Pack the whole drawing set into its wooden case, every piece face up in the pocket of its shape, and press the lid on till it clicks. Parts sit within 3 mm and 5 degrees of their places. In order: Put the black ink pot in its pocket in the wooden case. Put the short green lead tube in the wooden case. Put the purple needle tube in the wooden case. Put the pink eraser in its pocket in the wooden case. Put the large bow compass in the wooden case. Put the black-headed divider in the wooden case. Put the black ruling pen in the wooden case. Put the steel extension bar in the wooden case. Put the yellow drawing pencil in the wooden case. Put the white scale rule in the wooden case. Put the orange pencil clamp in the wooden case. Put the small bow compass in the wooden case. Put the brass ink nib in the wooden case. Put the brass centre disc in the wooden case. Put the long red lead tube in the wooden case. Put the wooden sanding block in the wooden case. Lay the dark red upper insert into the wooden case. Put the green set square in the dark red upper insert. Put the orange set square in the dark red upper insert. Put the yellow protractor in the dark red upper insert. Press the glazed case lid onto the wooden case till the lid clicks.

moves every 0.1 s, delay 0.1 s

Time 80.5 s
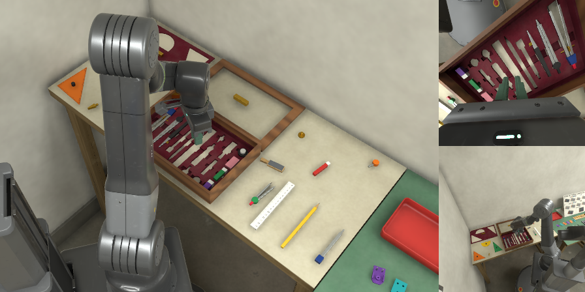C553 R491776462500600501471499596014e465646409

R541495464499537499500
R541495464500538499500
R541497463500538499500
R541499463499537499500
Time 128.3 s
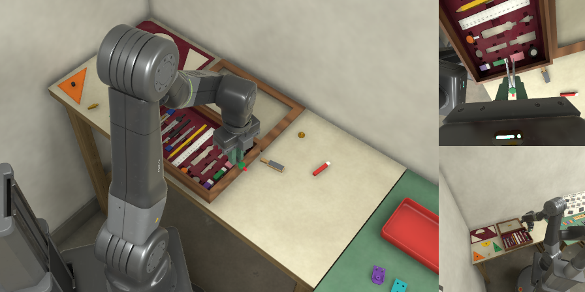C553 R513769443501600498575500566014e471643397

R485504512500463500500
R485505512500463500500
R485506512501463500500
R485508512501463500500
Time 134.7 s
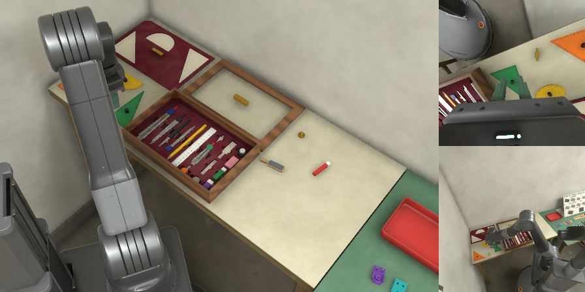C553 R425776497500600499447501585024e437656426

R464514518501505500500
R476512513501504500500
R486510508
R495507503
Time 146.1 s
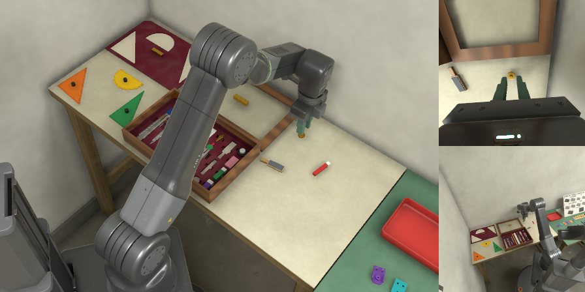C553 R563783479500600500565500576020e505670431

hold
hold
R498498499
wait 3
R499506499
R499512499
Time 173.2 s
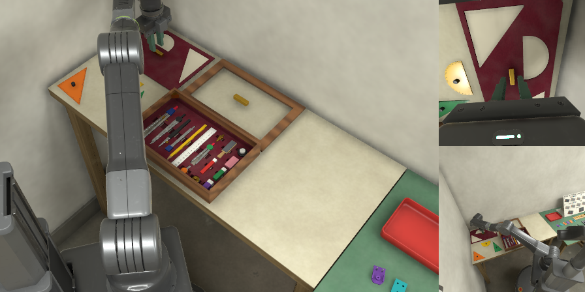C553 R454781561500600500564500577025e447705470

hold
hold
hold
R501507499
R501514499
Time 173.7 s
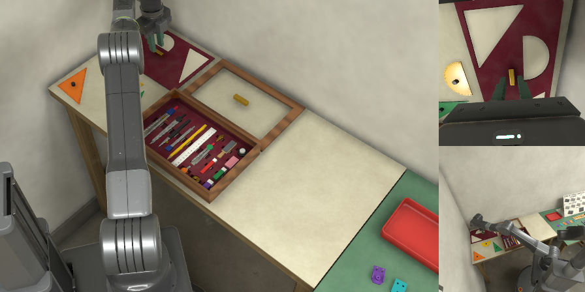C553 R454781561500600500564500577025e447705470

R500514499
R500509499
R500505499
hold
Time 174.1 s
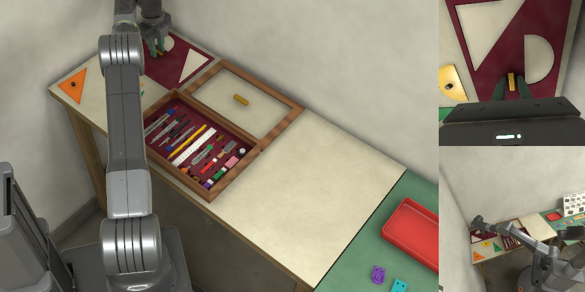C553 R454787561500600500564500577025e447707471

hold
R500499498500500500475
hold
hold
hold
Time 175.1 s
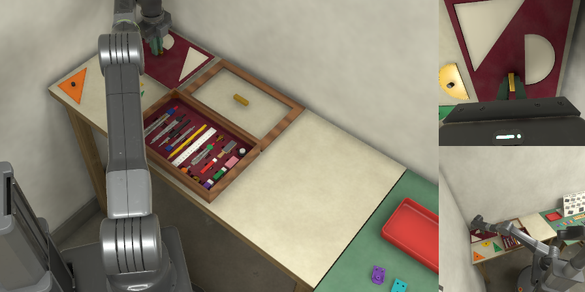C553 R454783561500600500564500577011e447706470

R503464488
R507466478
R510472468
R513478458501500500500
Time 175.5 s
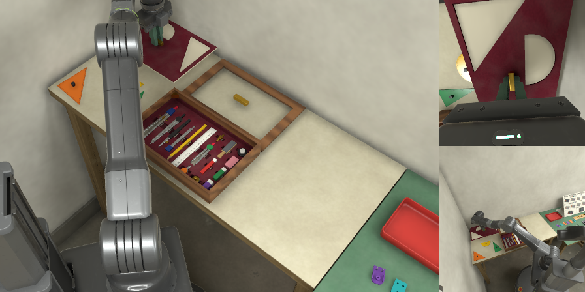C553 R456769554500600500564499577011e448694465

R515484451
R516489448
R516493448500500500500
R517496448
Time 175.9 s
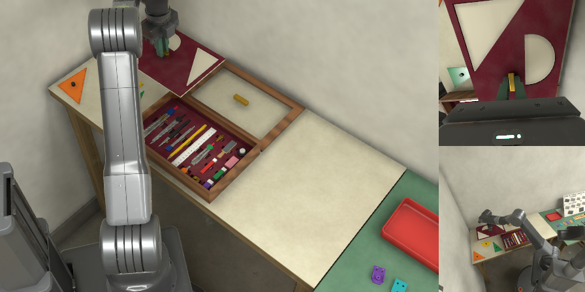C553 R463764533500600502564498577011e452672449

R517498448500500500500
R516501448501500500500
R516502448
R517503447
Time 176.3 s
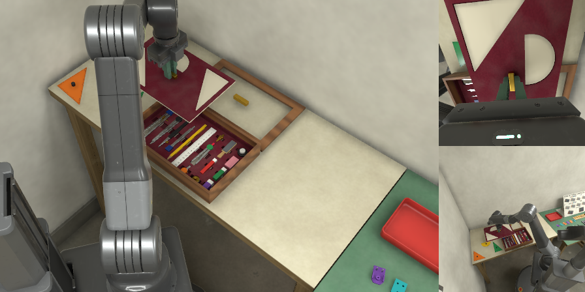C553 R470764510500600504564497576011e456658432

R516504448500501500500
R516505448
R516505450500500499500
R514505456
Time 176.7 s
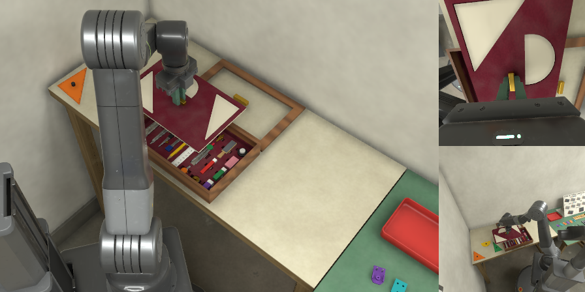C553 R477766487500600504565497576011e459649417

R511505464501500500500
R507506475
R504505485
R502504494
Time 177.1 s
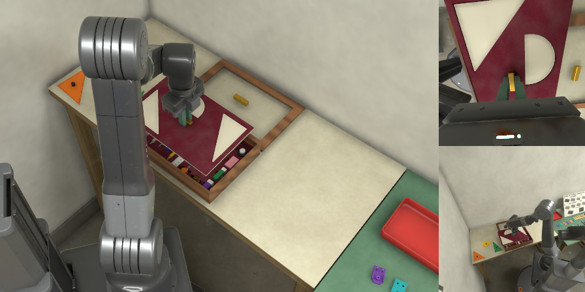C553 R481769473500600505565496576011e460645408

R501503498
R501502499
hold
R500500499
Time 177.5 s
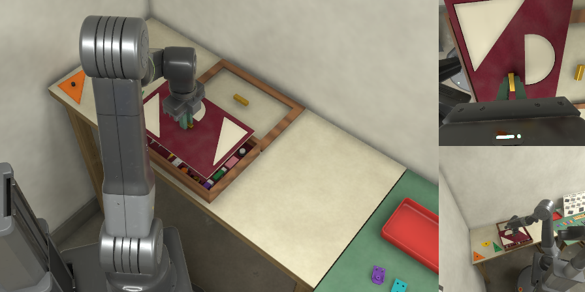C553 R481771473500600505565496576011e461645409

hold
hold
hold
R502499493
R503500488
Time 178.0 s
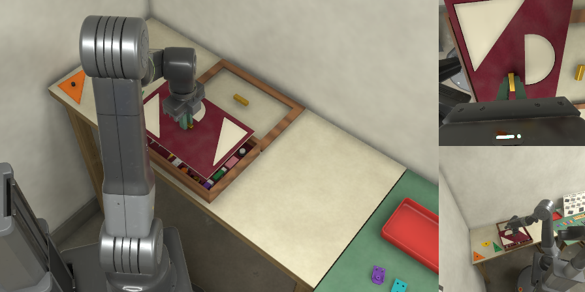C553 R481771472500600505565496576011e461645409

R503502486500500499500
R503503488499500499500
R502504492
R502504495
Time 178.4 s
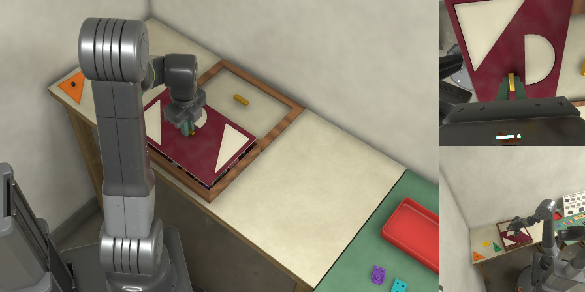C553 R483772467501600504565496576011e461645406

R501503496
R501503497
R500504498498500500500
R500507499496500501500
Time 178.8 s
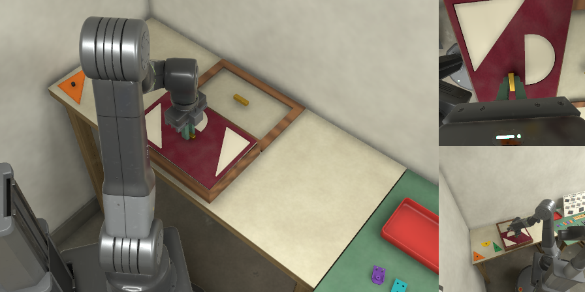C553 R483774466501600504565496576011e461645407

R500510500497500501500
R501512500
R500511499
R500508499500500500500
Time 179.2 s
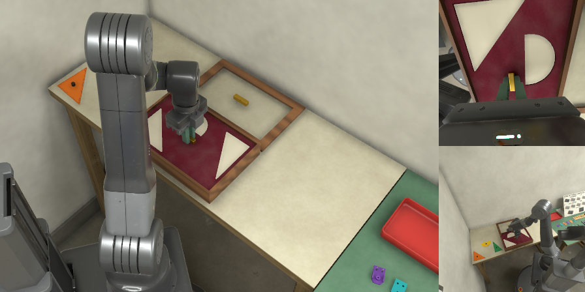C553 R483779466500600500565500576011e462647413

R500504499
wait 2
R500500499500500500510
R500500499500500500509
hold
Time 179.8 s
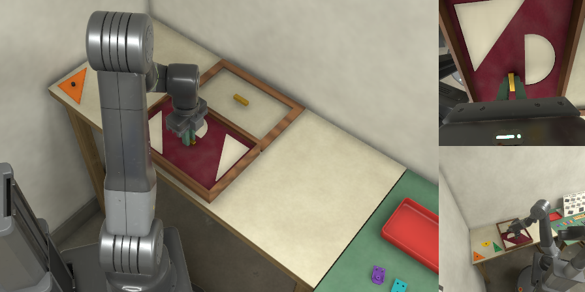C553 R483781466500600500565500576011e462648415

hold
hold
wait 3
R500494500
R499488501500499500500
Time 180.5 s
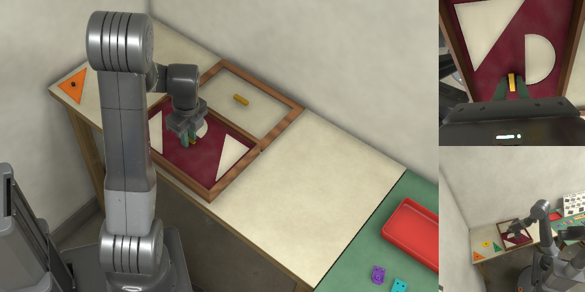C553 R483781466500600500565500576020e462648415

R494486503500495500500
R489487507500489500500
R481489512500482500500
R474490517500476500500
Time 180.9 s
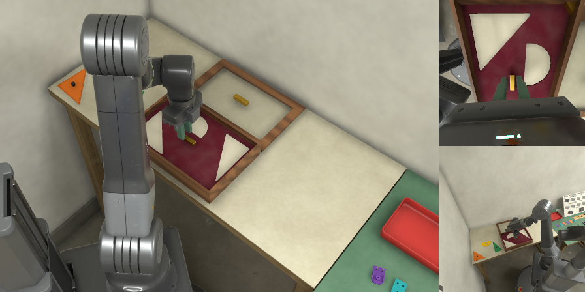C553 R479775469501600500555500583020e460646411

R469490521500471500500
R466491524500468501504
R465494524500467501500
R465496523500467500500
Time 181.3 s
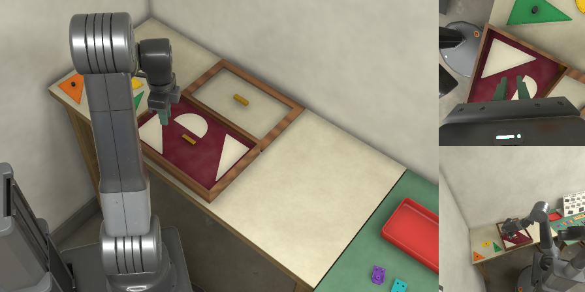C553 R465771479501600500513500599020e455647413

R465498524500467500500
R465502524500467501500
R465506524500467501500
R466510523500468501500
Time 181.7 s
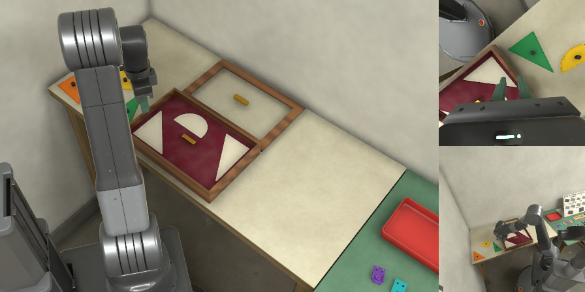C553 R449771490501600500462501593024e448651419

R470514520500473501500
R476517516501478501500
R484517511501484501500
R491516506500491501500
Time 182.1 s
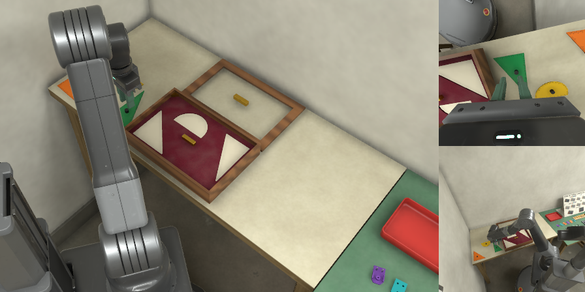C553 R437778499500600500430500571024e441657428

R497511502500496500500
R500507500
hold
hold
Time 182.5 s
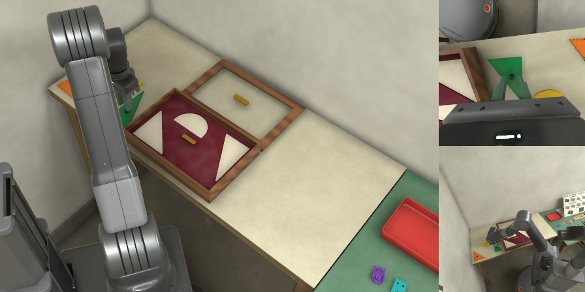C553 R435783500501600500426501567024e439660432

hold
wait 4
R501506499
R501512499
R501513500
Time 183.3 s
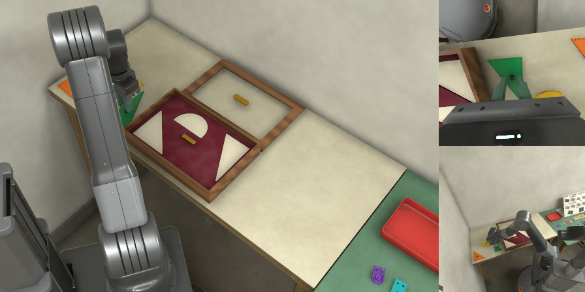C553 R435784500500600500426500567024e439660433

R501509500
R501504499
hold
hold
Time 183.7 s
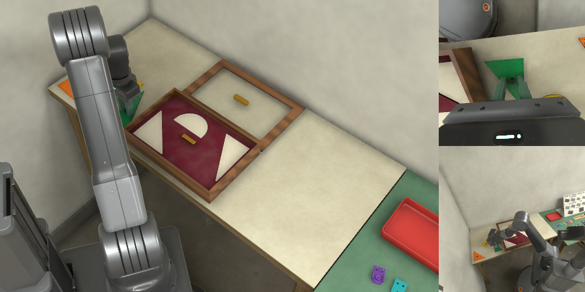C553 R436788500500600500426500567024e438662435

R500499500500500501476
hold
hold
R501500499
hold
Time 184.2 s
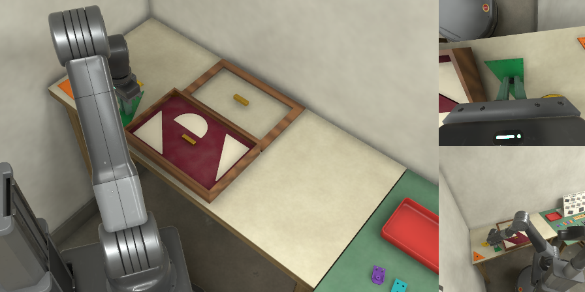C553 R435788500500600500426500567010e438662435

hold
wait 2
R501487499
R501474499500501500500
R504466498501504500500
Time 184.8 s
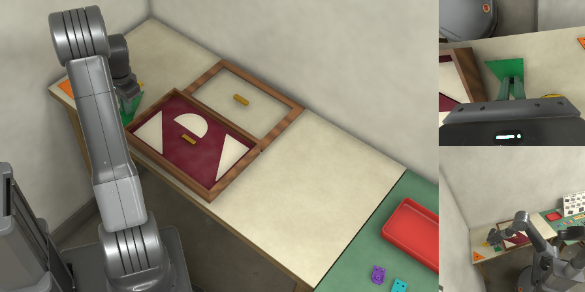C553 R436786500500600500426500567009e439661434

R507465495500508499500
R514467492500515499500
R520473489500522500500
R526480485500529500500
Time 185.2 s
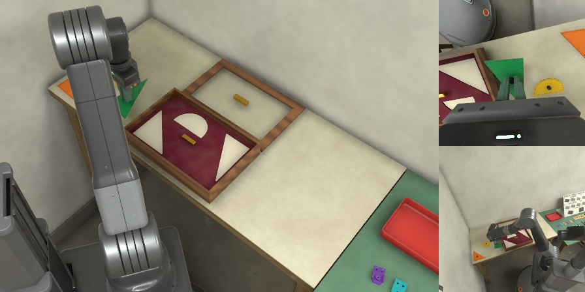C553 R439771498501600500436500577009e442655425

R531485482499534499500
R533490481499537499500
R533494481500538499500
R532497481499537499500
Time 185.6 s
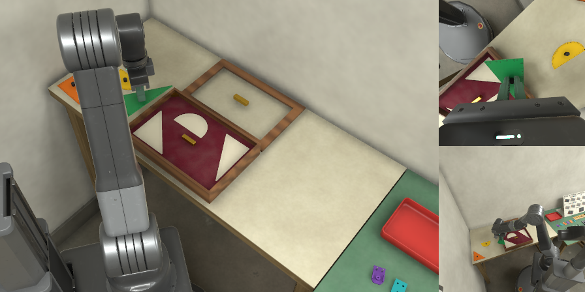C553 R452764491501600499481501598009e449649417

R532499481499537500500
R533502481500538500500
R533504481500538499500
R532505481499537499500
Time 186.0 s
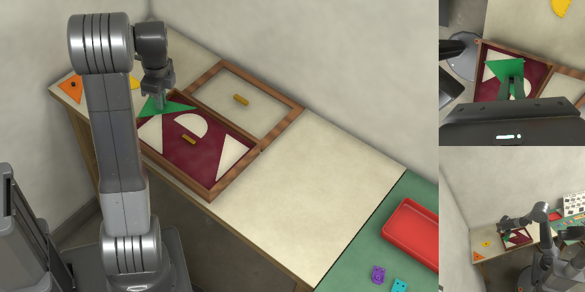C553 R466764482500600499538501593009e455647412

R532505481499537500500
R532506481499537500500
R532507481499537499500
R532507481499537499500
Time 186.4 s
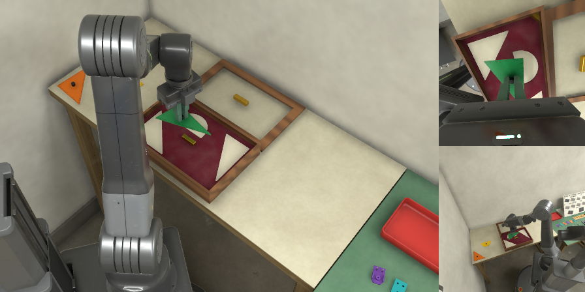C553 R480767474499600497582503557009e460646410

R532508481499538500500
R532508481500538500500
R532508481500537500500
R532508481499537500500
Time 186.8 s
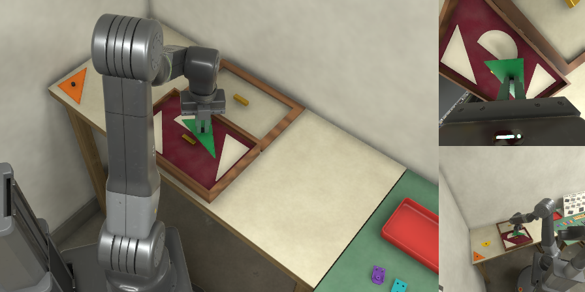C553 R494770466497600498600503502009e466646409

R531508482499536500500
R526507484500531500500
R521506487500525500500
R515506491500517500500
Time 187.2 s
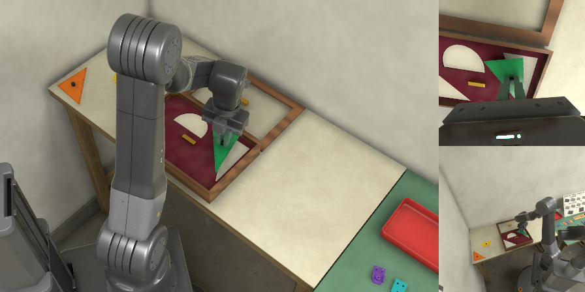C553 R507774458495600499587504451009e473647409

R509506494500510499500
R504505497500505499500
R501504499
R500503499
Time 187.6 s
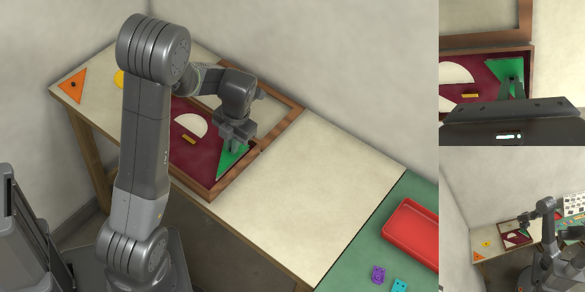C553 R512777456495600500576503435009e476648410

hold
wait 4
R499500499
hold
hold
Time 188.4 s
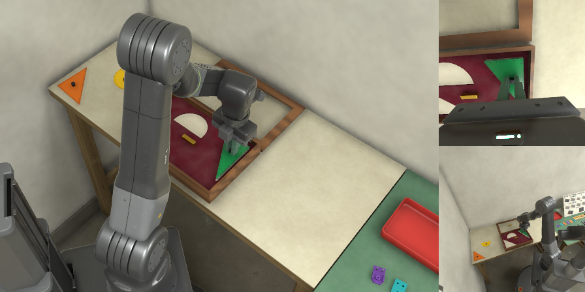C553 R512778456495600500576503435009e476648411

hold
R499501500
R499503500
R500503499
R501503499
